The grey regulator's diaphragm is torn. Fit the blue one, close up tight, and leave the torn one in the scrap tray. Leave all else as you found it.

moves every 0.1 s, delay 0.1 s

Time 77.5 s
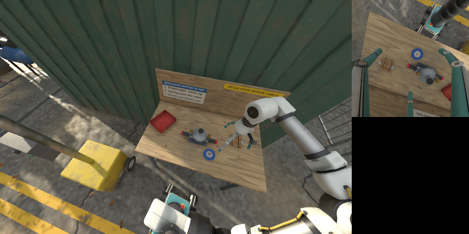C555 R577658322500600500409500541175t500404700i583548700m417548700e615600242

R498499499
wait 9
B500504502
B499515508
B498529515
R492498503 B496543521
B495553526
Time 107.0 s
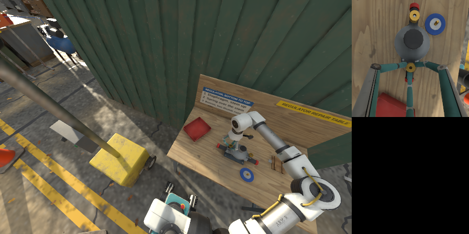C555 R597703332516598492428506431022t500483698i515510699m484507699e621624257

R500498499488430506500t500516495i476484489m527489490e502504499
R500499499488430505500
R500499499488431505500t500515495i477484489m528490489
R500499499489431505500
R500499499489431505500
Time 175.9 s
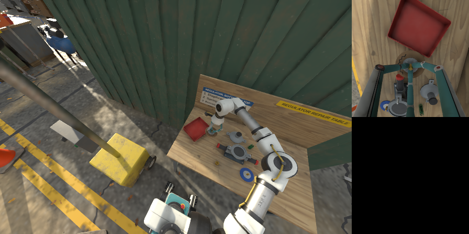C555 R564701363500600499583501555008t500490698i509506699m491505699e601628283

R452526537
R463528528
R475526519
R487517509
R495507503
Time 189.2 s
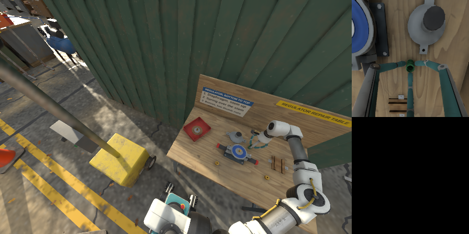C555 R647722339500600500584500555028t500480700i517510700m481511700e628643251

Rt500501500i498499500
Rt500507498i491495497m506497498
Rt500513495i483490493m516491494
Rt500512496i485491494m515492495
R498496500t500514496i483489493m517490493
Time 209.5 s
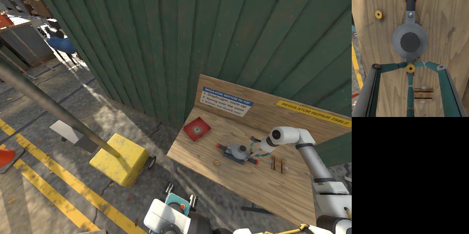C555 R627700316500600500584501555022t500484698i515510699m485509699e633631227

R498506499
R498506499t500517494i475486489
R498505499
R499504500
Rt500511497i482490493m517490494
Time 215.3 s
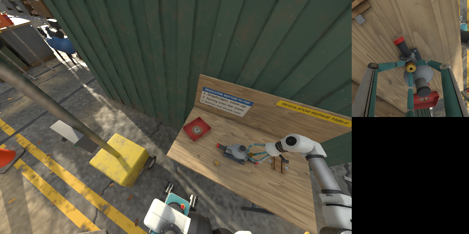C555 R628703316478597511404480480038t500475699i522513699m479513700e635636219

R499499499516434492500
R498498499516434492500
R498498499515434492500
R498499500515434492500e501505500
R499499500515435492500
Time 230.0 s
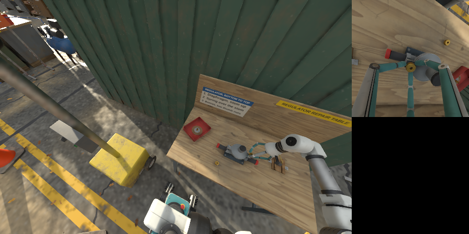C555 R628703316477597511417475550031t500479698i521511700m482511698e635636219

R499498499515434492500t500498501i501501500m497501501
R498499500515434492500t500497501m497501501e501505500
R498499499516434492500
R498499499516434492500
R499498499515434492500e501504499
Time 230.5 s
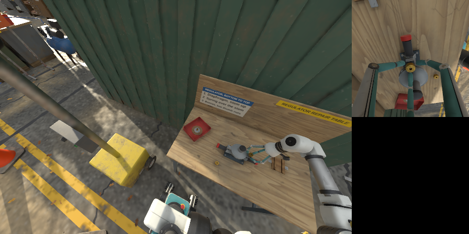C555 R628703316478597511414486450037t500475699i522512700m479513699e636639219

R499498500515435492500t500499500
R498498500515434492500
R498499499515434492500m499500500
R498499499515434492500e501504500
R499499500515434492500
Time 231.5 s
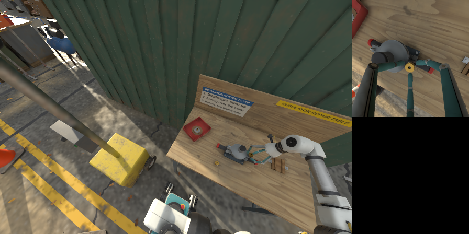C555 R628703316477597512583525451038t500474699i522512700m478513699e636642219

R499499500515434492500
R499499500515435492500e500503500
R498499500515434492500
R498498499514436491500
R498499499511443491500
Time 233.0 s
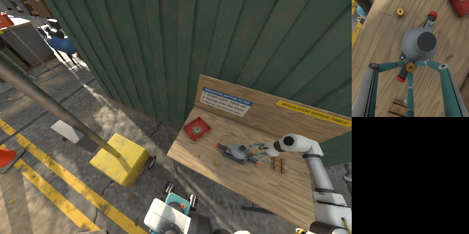C555 R628704317480598510549501587032t500477699i519510699m481511699e636645221

R498498500499503499500t500504500i496498500m504498500
R498499499499505500500t500504500m503498500
R499499499499508500500t500504499i493496498m506496498
R499499499497517501500t500509497i486492495m513492495e500496499
R498499499494528501500t500513495i481489492m517490493
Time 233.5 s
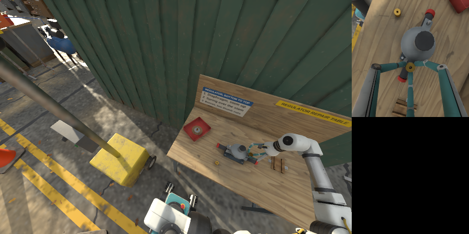C555 R628704317482598510556503583025t500481699i517509700m485509699e636645221

R498498499491543502500i481491493m515490494
R498498500490556503500
R498498500489563505500m513489494
R499498500489566505500
R499498500489567506500i481493493e500496500
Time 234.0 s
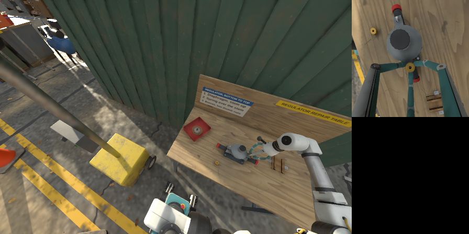C555 R628704316484598509597514521023t500481699i516507699m486509698e636643221

R499498500489567506500
R498498499489567506500i483494495
R498498499489566506500
R498498499489566506500e500496500
R498498499489566506500
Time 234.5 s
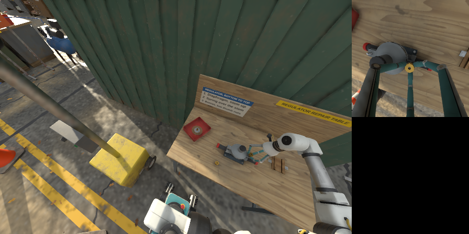C555 R628704316484598509565517426022t500481698i514508698m484509699e636641221

R498498500489567505500i485494495m516489493
R498499500489567506500
R499499500489567506500
R499498500489567506500
R499498500489567506500
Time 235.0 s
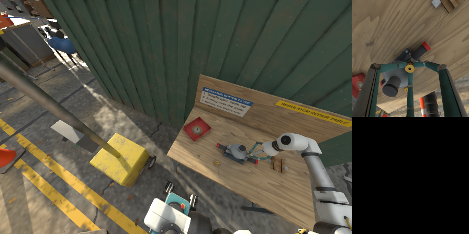C555 R628704317484598508469503405022t500483698i514509698m484509699e636641222

R499499500489566506500
R499499500489566506500i483491495m519487492
R499499500489567506500t500513496i481489493m521485490
R499499500489567506500t500514496i478487492m524484489
R499499499489567506500t500515495i476486490m525483488
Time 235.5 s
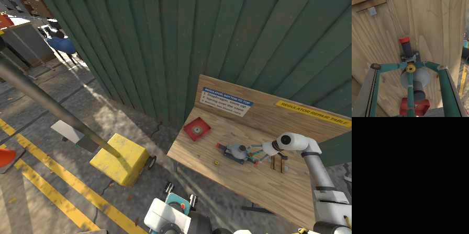C555 R628704317484598508402485489022t500484697i515509699m485509699e636640222

R499499499489566506500i475486490
R499499499489566506500i474487489
R499499500489567506500t500508498i481491493m516487492
R499499500490565507500t500507499m516487493
R499499499491557507500
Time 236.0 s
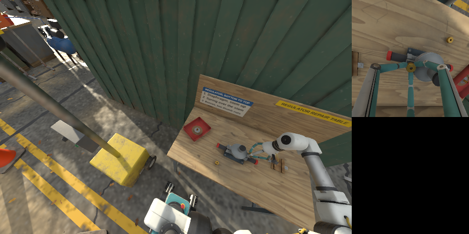C555 R628704317483598508442484580022t500483697i516509699m486510698e636640222

R499499499493546507500t500511497i477491491m517486492
R499499499496529504500t500514496i474490490m519485491
Rt500516495i472488488m522484490
R499499499t500509498i480493492m514488494
R499499499500500501500
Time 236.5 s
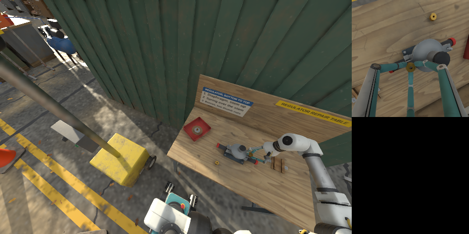C555 R628704317482598510481487597022t500483698i516509699m486509698e636640221

Ri479493492
Rt500512497i477491491m516487493
Rt500509497i481492493m513489494
R499499499501498500500t500503499i494497498m505496498
R499499499502495501500t500499500i501500500m499500500
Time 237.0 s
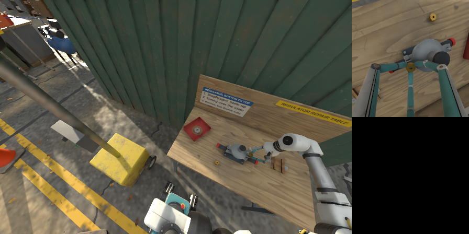C555 R628704317481598509481487597022t500483698i516509700m486509698e636640221

R499499499504484500500t500498500i501500500m499500500
R500499499507471500500t500498500i501501499m499501500
R499499499511455498500t500498500i502500499m499501500
R499499499513444496500t500497500i503501499m497502500
R498499500515438494500t500498500m498501500
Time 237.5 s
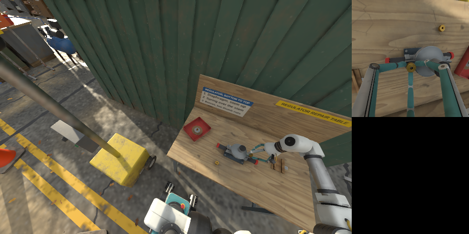C555 R628705317478597511444478580029t500480698i519511699m483511698e636642220

R498498500515435493500i503502500m498501500e500502500
R498499500515434492500t500498501m498501501
R499498500516434492500t500497502m497501501
R498499500516434492500
R499499499515434492500
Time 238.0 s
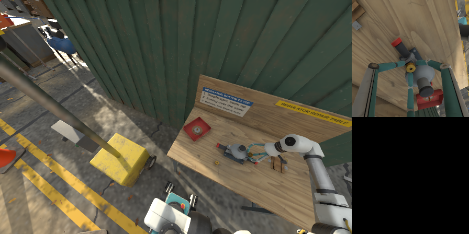C555 R628705317477597511403478490037t500475699i522513699m479513699e636644220

R498498499515434492500t500499500m499500500
R498498499515434492500e500501499
R498498500516434492500
R499498500516434492500
R499499499515434492500
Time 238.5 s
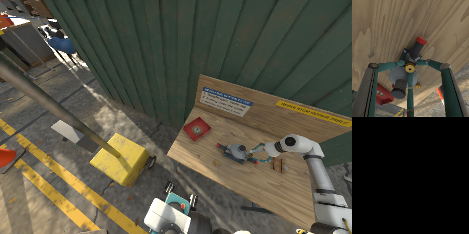C555 R628705317478597511458501409038t500474700i522513699m478513699e636645220

R499499499515435492500
R498499500515435492500
R498499499515434492500e500502498
R498498499515434492500
R499498499515434492500
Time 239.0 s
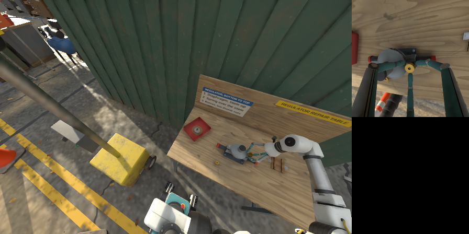C555 R628705317478597511556522420038t500474700i522513699m478513699e637647220

R499498500515434492500
R499499500515434493500
R498499500515434493500
R498499499515434492500e500501499
R498498499515434492500
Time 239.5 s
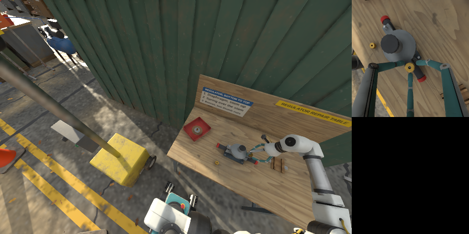C555 R628705317477597511597521511038t500474700i522513699m478513699e637648221

R498498500514436491500
R498498500511444492500
R498499500508454493500
R498498500505472495500
hold
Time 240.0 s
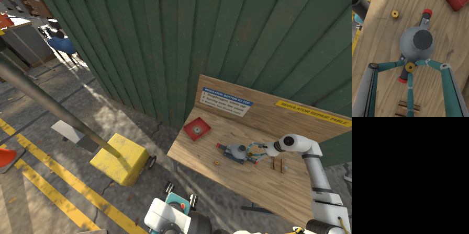C555 R628705317480597510555503584038t500474700i522513699m478513699e637649222

R498499499501496499500
hold
hold
R498498500500501500500t500503500i498499500m502499500
R498498500499502499500t500505500i496498500m504498500
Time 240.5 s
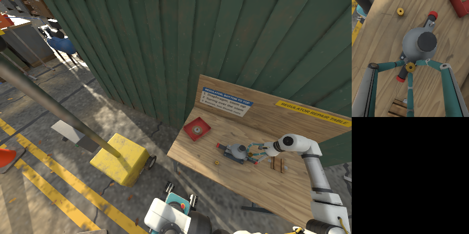C555 R628705317480598510549501587038t500474700i522513699m478513699e637649222

R498498500499502499500t500505500
R499498500499503499500t500505500i497498500m504498500
R499498499499504500500t500504500i497498500m504498500
R499498499498508500500t500501500i497498500m503498500
R498499500497517501500t500504499i496498499m503498499
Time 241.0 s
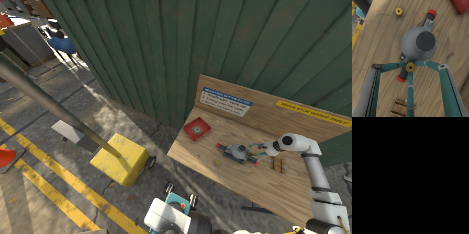C555 R628705317481598509553502585026t500481700i518510699m484510699e637649222

R498499500494528501500t500512496i487493495m512492495
R498499500492542502500t500520493i478488491m521487491e500497501
R498498500490553503500t500515495i483491494m516490494
R499498500490559504500
R499498500490561505500t500515495i483491494m516489494
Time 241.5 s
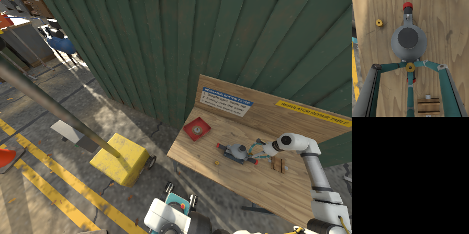C555 R628704317483598508590512542022t500482699i516508698m486509698e636647222

R499498500490562505500t500517494i482491493m518488493e500498500
R499498500490563505500t500519493i480490492m520487491
R499498500490563505500t500521492i478488492m523486490
R499498499490562505500i479488492
R499498499490562506500i480488493m524486490e500498500
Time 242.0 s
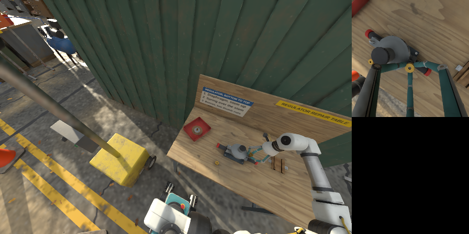C555 R628704317484598509584518449022t500482699i514509697m485508699e636646222

R499498499490562506500
R499498499490563506500
R499498499490562506500m525486489
R499498499490562505500e500497501
R499498499490562505500
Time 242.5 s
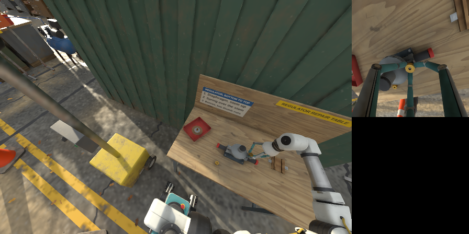C555 R628704316484598508505509401021t500483699i514509697m484509699e636645222

R499498499490562505500t500519493i481486493m526485488
R499498499490562506500
R499498499491557506500e500498501
R499498499492551505500
R497498500492542499500
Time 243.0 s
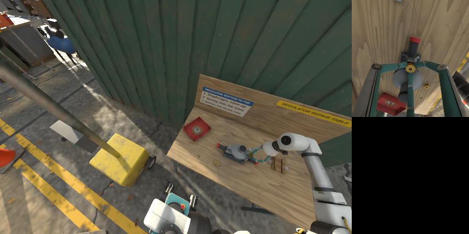C555 R628704316484598508423493436021t500484698i514510698m485510699e636644221

R496498500491533493500
R495498501491525489500t500515496i482487493m523484489
R495498501493520489500t500513496i484488494m521485490
R496498500495512492500t500511497i486490495m517486492
R498498500498506496500i485491495
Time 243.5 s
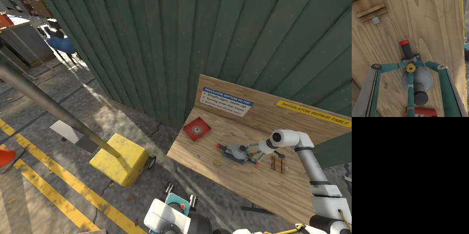C555 R628704316498600501403498477022t500483698i516508698m486510699e635640226

Rm516487493
Rt500514495i482490493m518486491
Rt500516495i479488492m521484490
R499498499500501500500t500519493i475486489m525481487
R499499499500506500500t500520493i474485489m526481487
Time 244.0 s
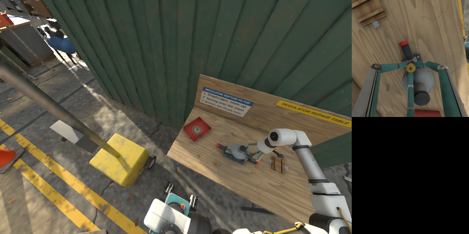C555 R628704316500600500402500480022t500484698i516509699m486510699e635639227

R499499499500513500500
R499498499500517500500
R499498499500519500500e500497500
R499498499500519500500
R499498499500520500500
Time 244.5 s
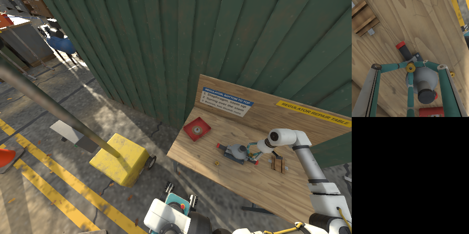C555 R628704316500600500400500502021t500484698i515509699m486510699e635639228

R499499499500520500500m527480486
R499499499500520500500
R499498499500519500500
R499498499500519500500
R499498499500519500500
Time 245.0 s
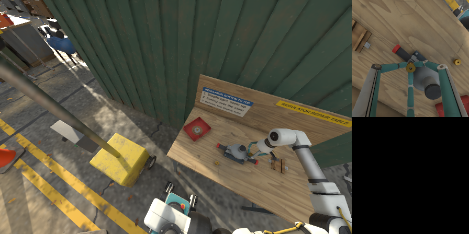C555 R628704317500600500405500531021t500484698i515509699m486509698e635639228

R499498499500519499500
R499498499500519499500
R498498500500520500500
R499498500500520500500i473485488m526480486
R499498499500519500500
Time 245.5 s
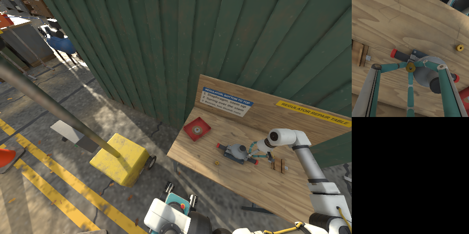C555 R628704317500600500419500558021t500484698i516509699m486509698e635639228

R499498499500519500500t500517495i477488491m521482490
R499498499500519500500t500519494i474487489m524481488
R499498499500519500500t500520493i473486488m526480486e501497499
R499499499500519500500
R499498500500520499500
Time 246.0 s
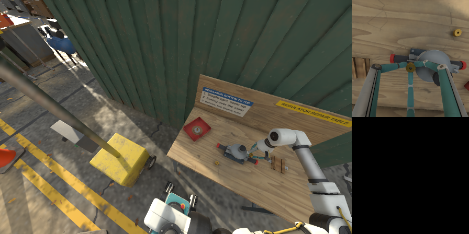C555 R628705317499600500439500580021t500484698i516508699m486510698e635639228

R498498499500519500500i472487488m524478487
R498498499500513500500i470489488
R498498499
Ri469492488m522475487
hold
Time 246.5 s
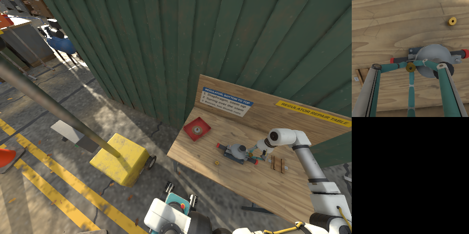C555 R628705317499600500456500590022t500483698i517506698m488511698e635638228

Ri469493488m521473487
hold
hold
Ri469494488m520472487
hold
Ri469495489m520471487
hold
Ri469496489
Rm520470486
R499499499500500500500
Ri469497488m519470486
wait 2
R499498500i469498489m519469486
R499498500500500500500t500517495i478494492m519477489
R499498500500495499500t500506498i491498497m506490497
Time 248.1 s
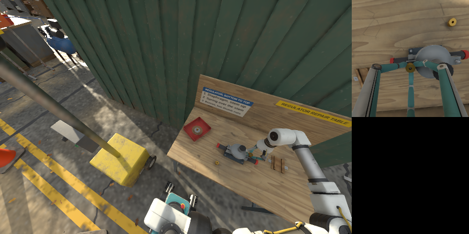C555 R628705317499600499455500589022t500483698i515509698m486511698e635639228

R499498499501487499500t500500499i504496500m500501500
R499498499501476499500t500500499i504497500m499501500
R499496498501469500500t500499500i504497500m498502500
R499490499500474500500t500499500i504497500m498501500
R498483499t500495500i505500500m495502500
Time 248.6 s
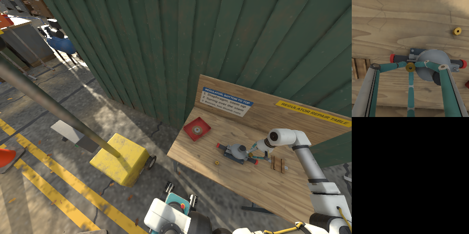C555 R628704317500600500435500576026t500481698i517511698m485512698e635639228

R497469500500491500500t500489501i510505501m490504501
R495457499500488500500t500484501i513509501m485506501
R485452498500477500500t500485501i512508501m486506501
R471458495500466499500i508505500e496484504
R455474494500453499500e497488502
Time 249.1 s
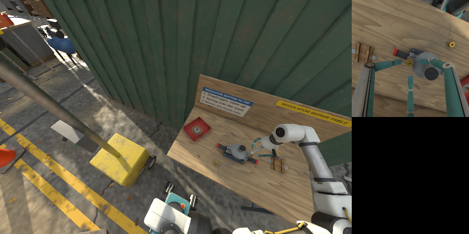C555 R627691317500600500418499557059t500463700i531517699m469518700e634635229

R443493492500444500500i501501500
R438510491499438500500
R440520491500435500500
R443526492500434500500
R445530492500434501500e500512510
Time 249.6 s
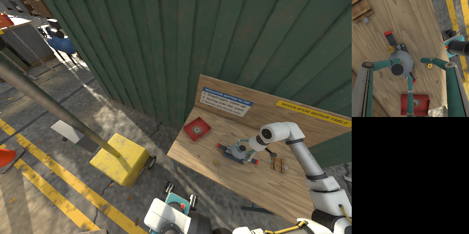C555 R604688313501600500403501476067t500460700i535520699m466520700e633633231

R448535492499434501500e500512513
R450541492499434501500e499516515
R456549493500435500500e500522514
R462557494500437501500e499525515
R473554496500448501500
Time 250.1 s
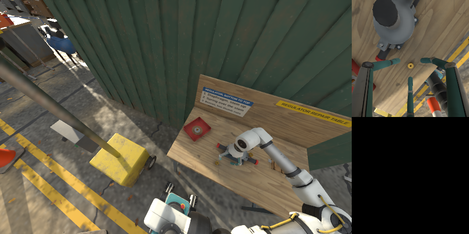C555 R582705310500600500470500404067t500460700i535520699m466520700e633639238

R484546497500462501500
R493529498501479500500
R497513499501491500500
hold
hold
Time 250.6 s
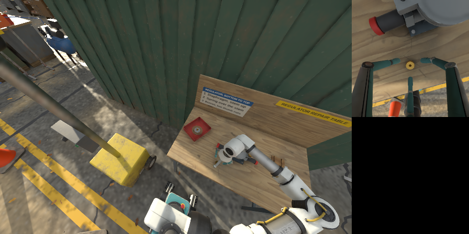C555 R575724309500600500524500403067t500460700i535520699m466520700e633647242

R499499500500500500500
hold
Rt500503500i498499500m502499500
R498504499t500508500i493496500m507496500
R498509499t500512500i490494500m511494500
R498513499t500513500i490494500m511494500
R499512499t500513500i490494500m511494500
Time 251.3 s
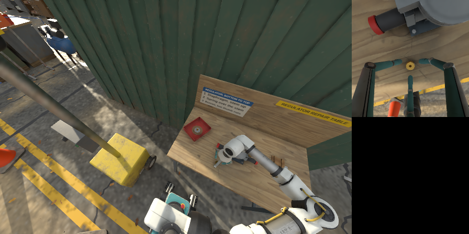C555 R575726309500600500524500403052t500468700i528516699m472516700e633648242

R499508499t500506500i490495500m505497500
R499504499t500506500i496498500m505497500
Rt500501500m501499500
Rt500507498i494497498m508495498
Rt500512496i486492495m515491494
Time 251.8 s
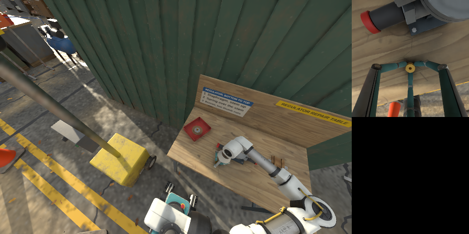C555 R575729309500600500524500403027t500481700i518510699m482510700e633649242

Rt500510497i489494497m512493496
Rt500510497i488493496m513492495
R499497500t500512496i485491494m515490494
R499487500500496500500
R500475501500490500500
